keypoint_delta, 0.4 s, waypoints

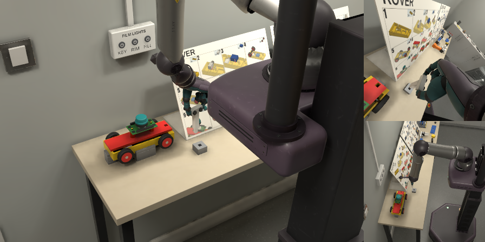R 42 717 1094, 0 100 0, 75 0 66, 29, tips 15 15 124, 16 73 125, 6 44 63, -10 42 57, -22 42 51. Base. Camera 884, 0 57 82, 100 1 0

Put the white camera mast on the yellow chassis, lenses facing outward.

R455483523529500496471500498t501516498i502485497m500500500r500501499l500500500 B500500500
